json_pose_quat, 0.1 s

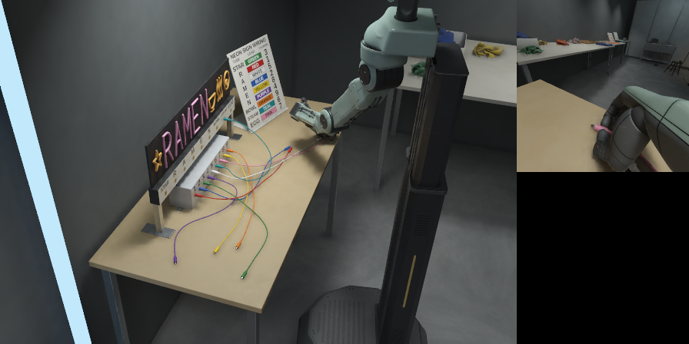R 233 -623 848, -3 -48 -88, -100 1 3, 0, tips 22 41 128, 25 66 130, 8 53 81, -14 48 72. Base. Camera 229 1709 2305, 11 -80 -59, -99 -14 0
{"arm": {"position": [0.233, -0.623, 0.848], "rotation": [0.187, 0.685, -0.684, 0.166], "gripper": 0.000, "thumb": [0.022, 0.041, 0.128], "index": [0.025, 0.066, 0.130], "middle": [0.008, 0.053, 0.081], "ring": [-0.014, 0.048, 0.072]}, "base": [0.000, 0.000, 0.000]}

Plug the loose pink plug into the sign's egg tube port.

{"arm": {"position": [0.233, -0.624, 0.851], "gripper": 0.001, "thumb": [0.023, 0.046, 0.126], "index": [0.026, 0.062, 0.128], "middle": [0.008, 0.053, 0.077], "ring": [-0.014, 0.049, 0.069]}, "base": [0.000, 0.000, 0.001]}
